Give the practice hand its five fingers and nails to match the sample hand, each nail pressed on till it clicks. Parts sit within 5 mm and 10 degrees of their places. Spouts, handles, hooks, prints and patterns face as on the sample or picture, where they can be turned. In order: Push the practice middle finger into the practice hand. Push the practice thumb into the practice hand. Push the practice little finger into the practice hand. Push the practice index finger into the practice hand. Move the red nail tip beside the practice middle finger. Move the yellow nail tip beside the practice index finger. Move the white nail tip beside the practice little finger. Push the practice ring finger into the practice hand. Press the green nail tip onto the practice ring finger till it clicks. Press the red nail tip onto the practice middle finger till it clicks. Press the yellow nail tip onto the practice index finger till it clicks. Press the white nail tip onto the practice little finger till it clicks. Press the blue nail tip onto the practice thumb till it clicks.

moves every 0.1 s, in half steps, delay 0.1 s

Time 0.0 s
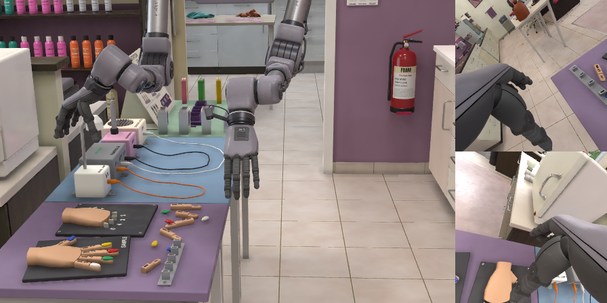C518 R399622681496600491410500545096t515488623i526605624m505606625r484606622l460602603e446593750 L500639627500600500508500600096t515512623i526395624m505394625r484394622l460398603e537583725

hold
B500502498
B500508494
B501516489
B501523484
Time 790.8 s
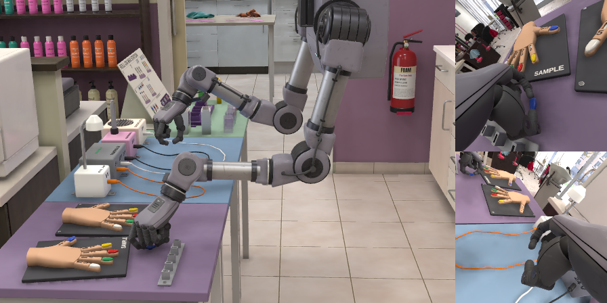C518 R452654762499599488422492439010t516529609i522564609m505543574r489540566l473538559e544637774 L448684638499600500582501557011t515473608i522438609m505455565r488459558l473461552e549638665

Lt500502500i500498500
Lt500503500i500495500m500501503r500501502l500501502
Lm500501505r500501505l500501504
Li500496500m500501507r500501506l500501505
Lm500500506r500500505l500500504
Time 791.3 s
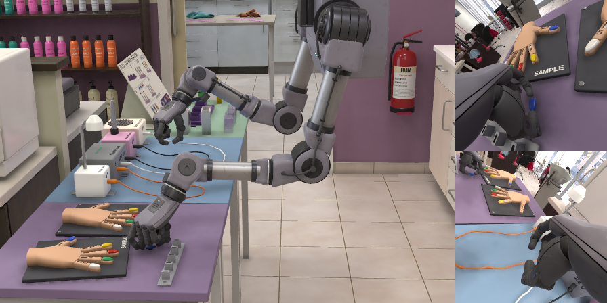C518 R452654762499599488422492439010t516529609i522564609m505543574r489540566l473538559e544637774 L448684638499600500582501557017t515476608i523433609m505456568r489460561l473462555e549638665

Lm500500504r500500503l500500503
Lt501499500m500500502r500500502
Lm500500501
hold
hold
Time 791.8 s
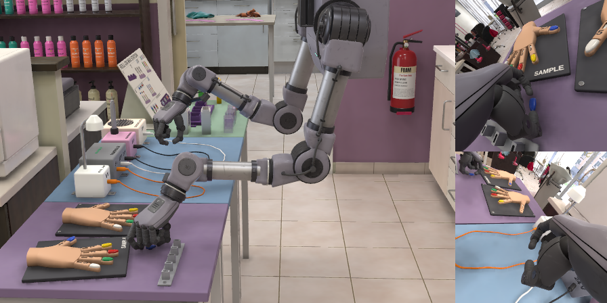C518 R452654762499599488422492439010t516529609i522564609m505543574r489540566l473538559e544637774 L448684638499600500582501557017t516476608i523431609m505457574r489460566l473462559e549638665

L500490500
L500480500500502500500
L498482501500514500500
L497490499500530500500
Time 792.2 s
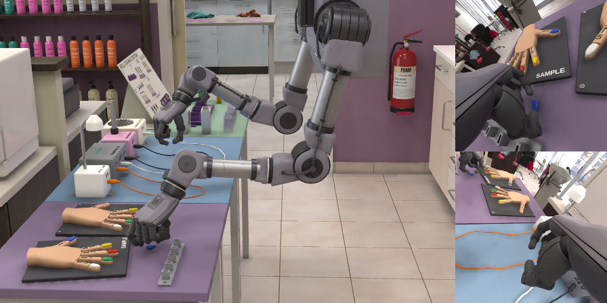C518 R452654762499599488422492439010t516529609i522564609m505543574r489540566l473538559e544637774 L447681638499600500584501554017t516475608i523431609m505457574r489460566l473462559e549638664

L497496499500544500500
L497498499500552500500
L497498499500556500500
L497498499500556500500
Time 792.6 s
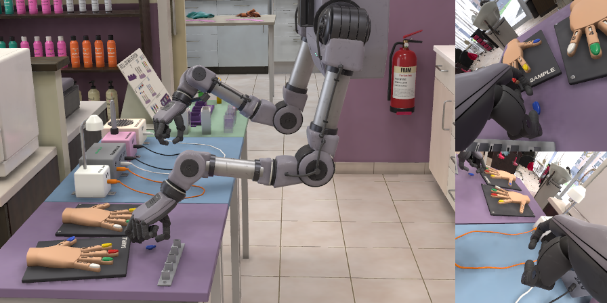C518 R452654762499599488422492439010t516529609i522564609m505543574r489540566l473538559e544637774 L447680638499600500598501519017t516475608i523431609m505457574r489460566l473462559e551639656

L496498499502556499500
L496498499502558499500
L496498499500556500500
L497498499500556500500
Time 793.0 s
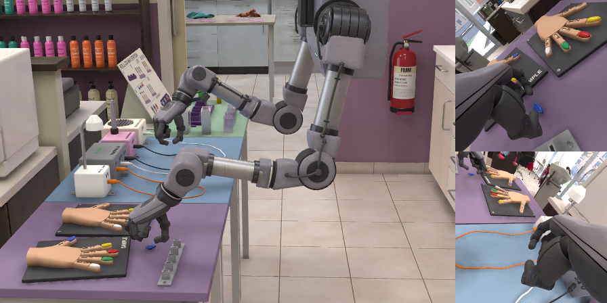C518 R452654762499599488422492439010t516529609i522564609m505543574r489540566l473538559e544637774 L446680638499600500597501477017t516475608i523431609m505457574r489460566l473462559e549637645

L496498501502556499500
L496498499502556499500
L497498499502556499500
L498498501502556499500
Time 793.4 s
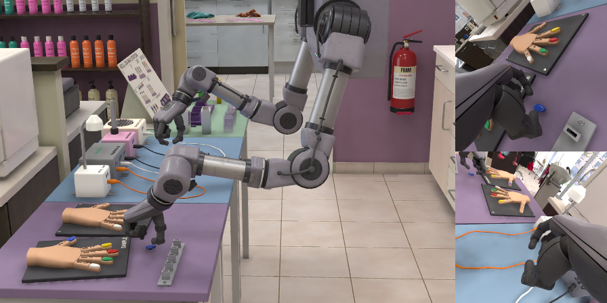C518 R452654762499599488422492439010t516529609i522564609m505543574r489540566l473538559e544637774 L445679638499600501578501438017t516475608i523431609m505457574r489460566l473462559e542632637

L498500501500556500500
L498498501500554500500
L498498501500542500500
L498500501500530500500
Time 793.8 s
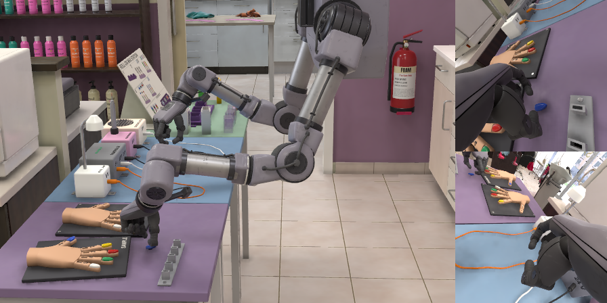C518 R452654762499599488422492439010t516529609i522564609m505543574r489540566l473538559e544637774 L445679638499600501549501413017t516475608i523431609m505457574r489460566l473462559e532628635

L500500500500516500500
hold
L500500500
hold
Ri500501501
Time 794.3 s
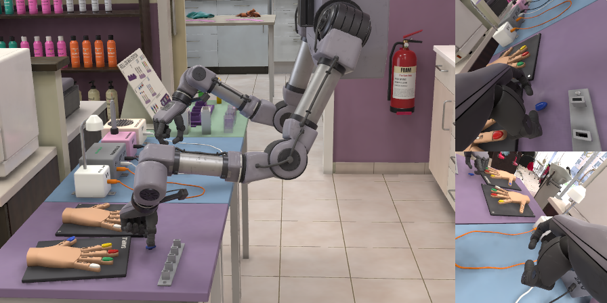C518 R452654762499599488422492439010t516529609i522564609m505543574r489540566l473538559e544637774 L445679638499600501543501410017t516475608i523431609m505457574r489460566l473462559e530626635

Rt512506501i501509504m500500506r500500501
Rt534523500i503537509m500510532r500499516l500499507
Rt545541489i506560500m500553551r499525548l499507528
Rt535553474i506561486m500597528r494577547l492543544
Rt506554466m500596493r492597516l484578522
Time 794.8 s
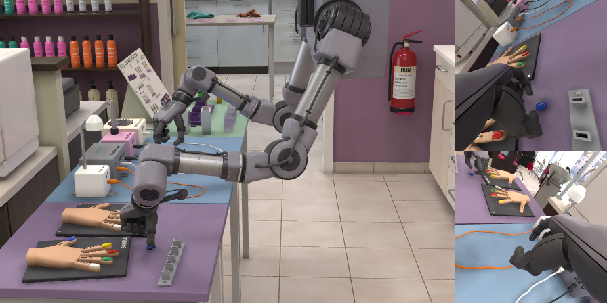C518 R452654762499599488422492439020t559558605i527613617m505573622r489549603l473539579e544637774 L445679638499600501543501410017t516475608i523431609m505457574r489460566l473462559e530626635

Rm500557476r493574486l484575495
Rt492514491i501507494m500512492l492536487
Rt495502501i500500501m500491507r499509492l498508493
Rt495493510i499490509m500450521r502480513l502492506
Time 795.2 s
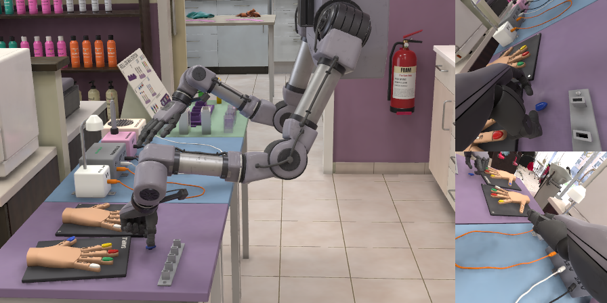C518 R452654762499599488422492439028t559601577i530640600m505648608r480640603l457617591e544637774 L445679638499600501543501410017t516475608i523431609m505457574r489460566l473462559e530626635

Rt488486514i497478517m500406497r507424513l509460514
Rt480481514i498481514m500409456r508400474l515426492
Rt481487508i498481511m500446443r505428440l514432459
Rt488493502i499490505
